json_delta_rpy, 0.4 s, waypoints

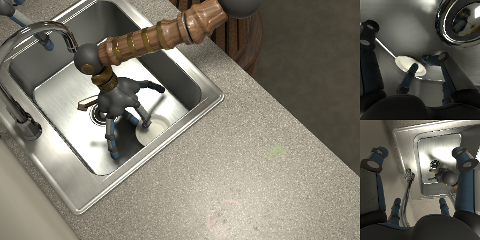R 729 -328 425, 0 0 -100, 0 100 0, 195, tips 0 -110 179, 109 0 179, 0 109 179, -109 0 179. L 708 -51 24, 15 41 -90, -30 -84 -44, 18, tips 0 18 178, 125 0 171, 0 -20 179, -125 0 171. Camera 1266 215 1342, -41 -10 -91, -20 98 -2

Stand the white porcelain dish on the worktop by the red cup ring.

{"right": {"position": {"x": 0.6, "y": 0.0, "z": -0.4}, "rotation": {"roll": -0.1, "pitch": 0.0, "yaw": 0.0}}, "left": {"position": {"x": 0.0, "y": 0.8, "z": -1.2}, "grip": 0.00, "thumb": {"thumb_x": 0.0, "thumb_y": -9.9, "thumb_z": -2.0}, "index": {"index_x": 0.8, "index_y": 0.0, "index_z": -0.4}, "middle": {"middle_x": 0.0, "middle_y": 14.5, "middle_z": -7.5}, "ring": {"ring_x": -0.8, "ring_y": 0.0, "ring_z": -0.4}}}
